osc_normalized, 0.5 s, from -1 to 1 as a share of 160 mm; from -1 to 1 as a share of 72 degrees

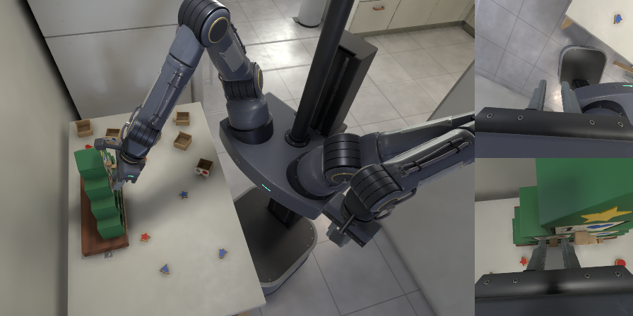R 533 -227 184, 45 -22 -87, -44 -90 0, 25. L 236 323 294, 0 0 -100, 0 -100 0, 25. Base. Camera 661 361 1012, -45 -41 -80, -73 67 7

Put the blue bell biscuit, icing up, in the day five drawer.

[-0.131, 0.083, 0.025, 0.001, 0.004, 0.014, 0.55, 0.000, 0.000, 0.000, 0.000, 0.000, 0.000, 0.55, 0.000, 0.000, 0.000]
